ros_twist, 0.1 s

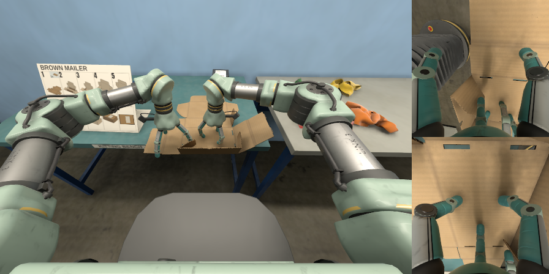R 549 -35 17, -1 0 -100, -87 49 1, 74, tips 0 -45 146, 38 23 147, -39 23 146. L 481 146 49, -13 0 -99, 85 51 -11, 142, tips 0 82 146, 71 -41 147, -72 -39 146. Base. Head 0 47. Camera 104 0 489, 68 0 -74, 0 -100 0

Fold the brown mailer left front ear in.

right_twist: {linear: {x: 0.000, y: 0.000, z: 0.000}, angular: {x: 0.00, y: 0.00, z: 0.00}}
right_gripper: {position: 0.078}
right_thumb: {thumb_x: 0.000, thumb_y: 0.000, thumb_z: 0.000}
right_index: {index_x: 0.000, index_y: 0.000, index_z: 0.000}
right_middle: {middle_x: 0.000, middle_y: 0.000, middle_z: 0.000}
left_twist: {linear: {x: -0.047, y: -0.020, z: -0.021}, angular: {x: -0.04, y: 0.03, z: -0.01}}
left_gripper: {position: 0.142}
left_thumb: {thumb_x: 0.000, thumb_y: 0.000, thumb_z: 0.000}
left_index: {index_x: 0.000, index_y: 0.000, index_z: 0.000}
left_middle: {middle_x: 0.000, middle_y: 0.000, middle_z: 0.000}
cmd_vel: {linear: {x: 0.000, y: 0.000}, angular: {z: 0.00}}
head: {pan: 0.00, tilt: 0.00}
